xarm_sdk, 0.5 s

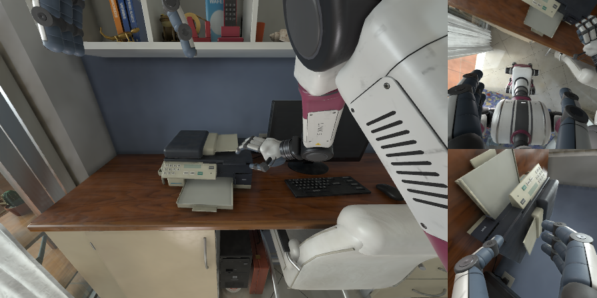R 631 -256 230, 75 45 -49, 28 46 84, 65, tips 0 -43 145, 23 41 147, 0 41 147, -23 41 147. L 459 20 548, 0 0 -100, 0 -100 0, 126, tips 0 76 145, 23 -74 147, 0 -74 147, -23 -74 147. Camera 190 -27 510, 85 -26 -45, -29 -96 0
right.set_servo_cartesian([630.5, -255.9, 229.8, 120.4, 12.4, 128.1])
right.set_gripper_position(442)
right.move_thumb(0.0, -42.5, 145.1)
right.move_index(23.0, 40.7, 146.6)
right.move_middle(0.0, 40.7, 146.6)
right.move_ring(-23.0, 40.7, 146.6)
left.set_servo_cartesian([459.4, 19.7, 548.1, -180.0, -0.1, -0.1])
left.set_gripper_position(850)
left.move_thumb(0.0, 75.7, 144.9)
left.move_index(23.0, -74.0, 146.5)
left.move_middle(0.0, -74.0, 146.5)
left.move_ring(-23.0, -74.0, 146.5)

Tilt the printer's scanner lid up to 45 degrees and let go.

right.set_servo_cartesian([664.4, -209.9, 185.1, 113.0, 4.1, 115.0])
right.set_gripper_position(444)
right.move_thumb(0.0, -42.7, 145.0)
right.move_index(23.0, 41.0, 146.6)
right.move_middle(0.0, 41.0, 146.6)
right.move_ring(-23.0, 41.0, 146.6)
left.set_servo_cartesian([459.7, 20.0, 547.9, -180.0, 0.0, -0.1])
